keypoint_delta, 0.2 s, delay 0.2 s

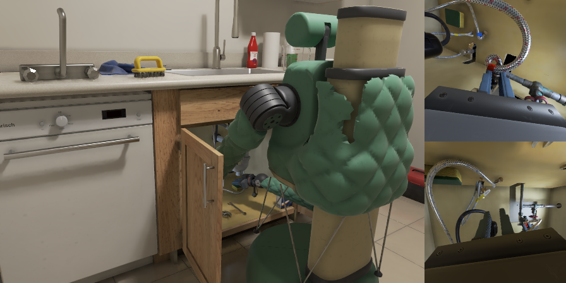R 154 786 1806, -69 32 65, -62 20 -76, 20. L -139 711 1865, 38 89 25, -77 45 -45, 16. Base. Camera 906, 0 28 96, 100 -1 0

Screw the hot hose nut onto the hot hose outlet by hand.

R500500500 L577492547338485401357545415 B500500500
